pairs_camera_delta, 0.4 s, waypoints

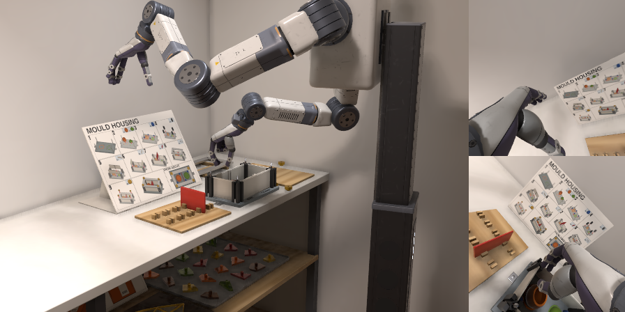R -40 20 2057, 0 97 26, -92 -10 39, 23, tips 15 28 124, 24 66 125, 6 66 126, -10 41 66, -21 40 59. L -307 -227 1857, 0 97 25, 91 10 -39, 96, tips 15 12 123, 21 -106 124, 4 -106 125, -13 -107 122, -28 -104 102. Base. Camera 666, 0 -97 -25

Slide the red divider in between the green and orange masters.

R: position x=-40 y=+11 z=-47 rotation rx=-0.6 ry=-30.9 rz=-7.6 grip=-1 thumb thumb_x=+0 thumb_y=+0 thumb_z=+0 index index_x=+0 index_y=+0 index_z=+1 middle middle_x=+0 middle_y=+0 middle_z=+0 ring ring_x=+0 ring_y=+0 ring_z=-1 little little_x=+0 little_y=+0 little_z=+0 | L: position x=+1 y=-1 z=+0 | base forward=+0 left=+0 turn_left=+0.0
